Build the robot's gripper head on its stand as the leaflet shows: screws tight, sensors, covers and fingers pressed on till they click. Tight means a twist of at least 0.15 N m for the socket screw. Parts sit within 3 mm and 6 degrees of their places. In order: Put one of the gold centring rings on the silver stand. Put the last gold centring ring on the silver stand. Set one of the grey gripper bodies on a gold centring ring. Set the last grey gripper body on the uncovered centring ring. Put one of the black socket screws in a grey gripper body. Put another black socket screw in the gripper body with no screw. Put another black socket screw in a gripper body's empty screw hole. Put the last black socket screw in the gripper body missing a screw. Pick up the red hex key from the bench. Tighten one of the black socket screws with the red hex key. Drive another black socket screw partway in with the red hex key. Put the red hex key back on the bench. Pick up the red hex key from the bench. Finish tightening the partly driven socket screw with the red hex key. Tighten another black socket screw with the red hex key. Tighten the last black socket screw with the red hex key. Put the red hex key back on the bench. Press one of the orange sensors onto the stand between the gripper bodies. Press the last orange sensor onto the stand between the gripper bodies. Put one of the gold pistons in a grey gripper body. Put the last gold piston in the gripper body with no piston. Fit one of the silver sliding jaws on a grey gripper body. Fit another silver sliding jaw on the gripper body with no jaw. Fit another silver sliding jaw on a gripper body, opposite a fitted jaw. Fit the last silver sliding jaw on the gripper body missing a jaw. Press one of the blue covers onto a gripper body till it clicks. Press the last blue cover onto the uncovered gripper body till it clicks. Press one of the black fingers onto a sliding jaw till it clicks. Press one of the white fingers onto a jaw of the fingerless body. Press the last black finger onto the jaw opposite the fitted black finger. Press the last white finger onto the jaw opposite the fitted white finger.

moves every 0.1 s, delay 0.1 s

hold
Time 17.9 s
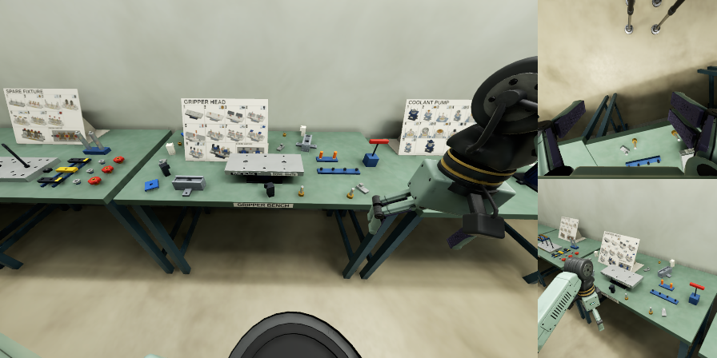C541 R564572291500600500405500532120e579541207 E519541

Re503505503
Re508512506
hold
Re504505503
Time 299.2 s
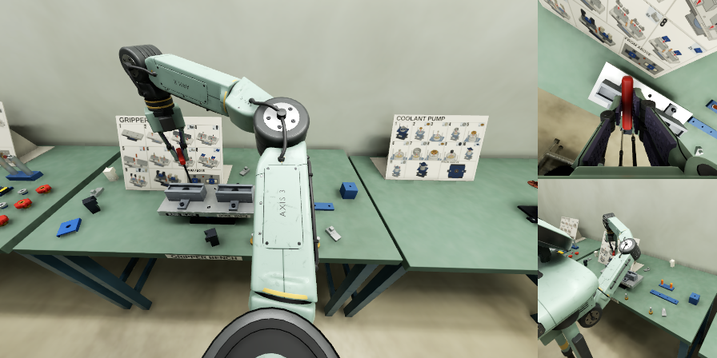C541 R428576366500600500592500540015e504536321 E501541

R500500500500551500500
R500500500499551501500e500498499
R500500500499551501500e500503502
R500500500500546500500
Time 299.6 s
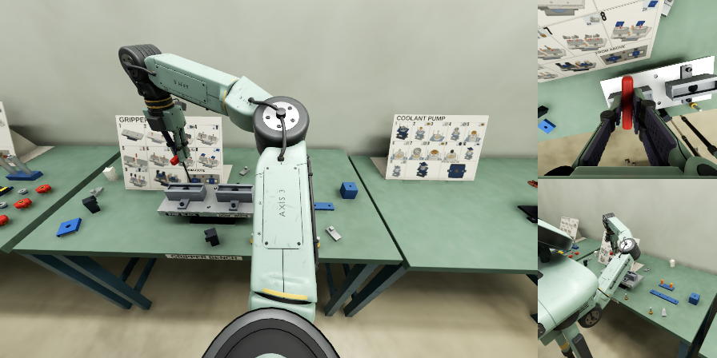C541 R428576366500600500594500465015e504536321 E501541

R500500500499539500500
R500500500499533500500
R500500500500526500500e500501501
R500500500500515500500
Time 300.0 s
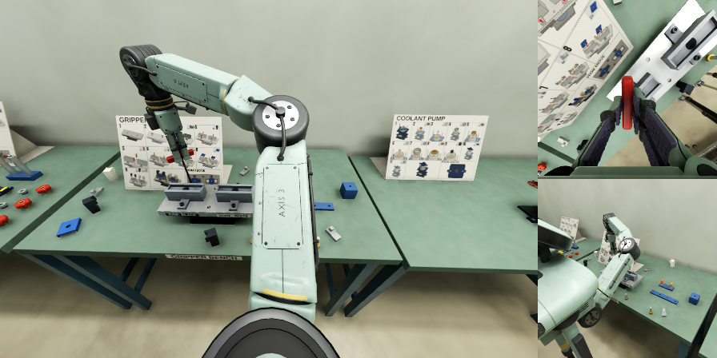C541 R428576366500600500558500419015e503535321 E501541

R500500500500506500500
hold
hold
R500500500500493500500
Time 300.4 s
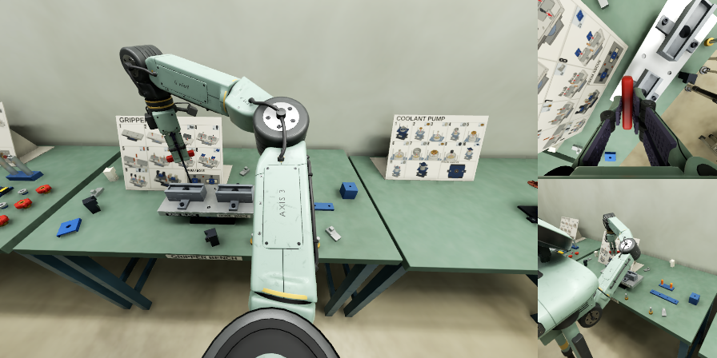C541 R428576366500600500548500412015e504536321 E501541

R500499500500486500500
R500495500500489500500
R499492500500493500500
R499493499500478500500
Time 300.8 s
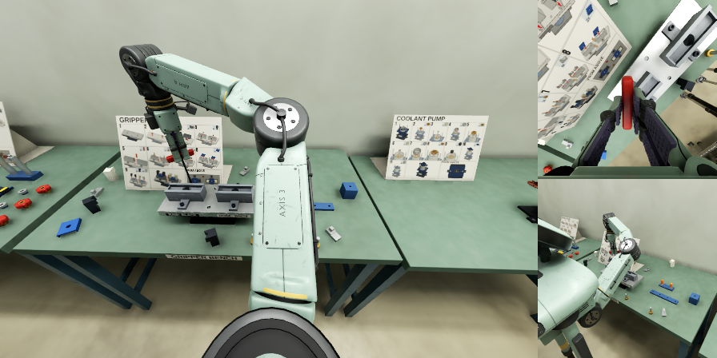C541 R428576366500600500559500419015e503536322 E501541

R500497499500460500500
R500499500500451500500
R500499500500451500500
R500498500500450500500
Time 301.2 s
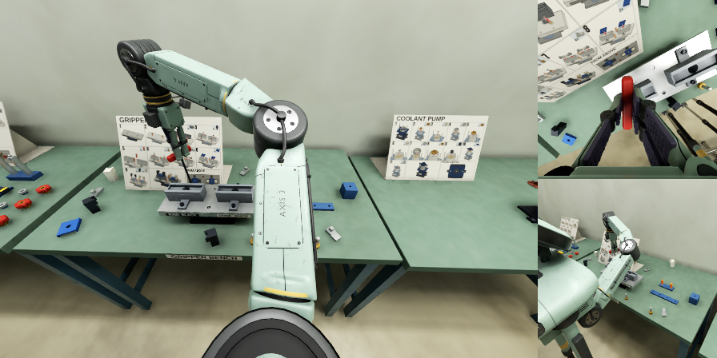C541 R428574366500600500590500457015e503538322 E501541

R500499500500450500500
R500499500500450500500
R500498499500450500500
R500498500500448500500
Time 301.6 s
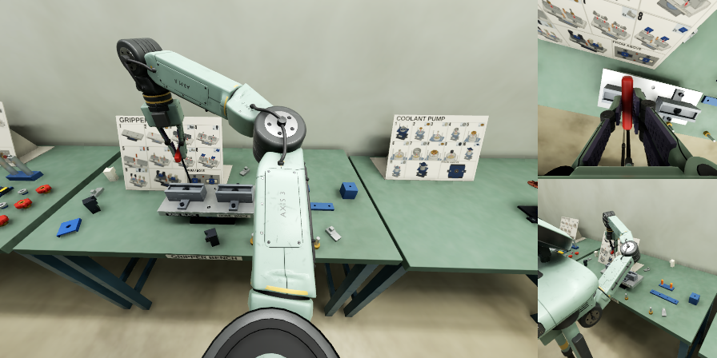C541 R428573366500600500596500529015e502541324 E501541

R501499500500449500500
R501499500500450500500
R500499500501450500500
R500498500500450500500
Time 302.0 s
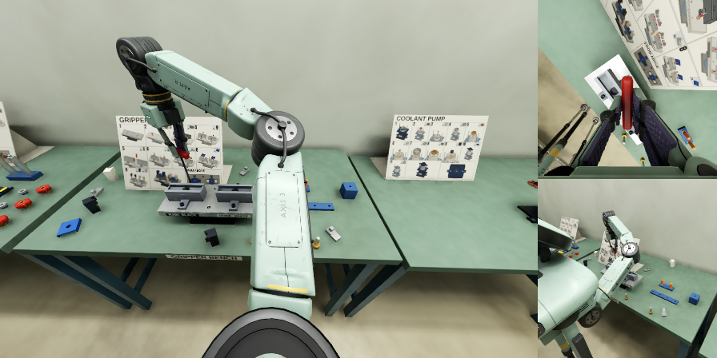C541 R428573366500600500540500592015e502544325 E501541

R500499500500450499500
R500499500500449500500e500498499
R500499500500449500500
R501498500500449500500
